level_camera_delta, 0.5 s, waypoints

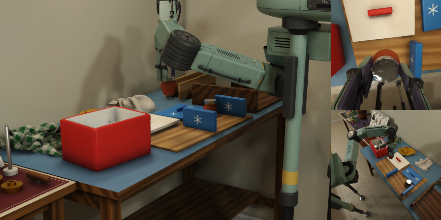R 5 371 1909, 1 100 0, 69 -1 72, 47. Base. Camera 596, 0 25 97, 100 2 0

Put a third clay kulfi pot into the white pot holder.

R351500378500500501495 B500500500
